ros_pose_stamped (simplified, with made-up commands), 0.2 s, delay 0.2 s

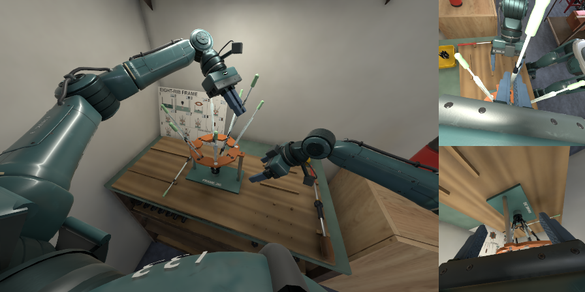R 479 7 934, 15 56 -82, -97 25 0, 95. L 505 100 1131, -25 -66 -71, -93 36 -1, 8. Base. Head 19 40. Camera 110 28 1328, 72 25 -64, 33 -95 0
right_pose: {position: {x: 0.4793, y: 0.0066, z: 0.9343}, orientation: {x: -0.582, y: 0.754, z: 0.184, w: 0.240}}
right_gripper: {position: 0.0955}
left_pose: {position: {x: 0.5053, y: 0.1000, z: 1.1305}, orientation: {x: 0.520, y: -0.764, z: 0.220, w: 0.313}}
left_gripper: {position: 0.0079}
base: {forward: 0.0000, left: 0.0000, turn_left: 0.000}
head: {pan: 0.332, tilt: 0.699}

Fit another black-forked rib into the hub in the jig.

right_pose: {position: {x: 0.4793, y: 0.0067, z: 0.9343}, orientation: {x: -0.582, y: 0.754, z: 0.184, w: 0.240}}
left_pose: {position: {x: 0.4892, y: 0.1014, z: 1.0974}, orientation: {x: 0.518, y: -0.767, z: 0.215, w: 0.313}}
left_gripper: {position: 0.0000}
base: {forward: -0.0001, left: 0.0001, turn_left: 0.000}
head: {pan: 0.331, tilt: 0.699}
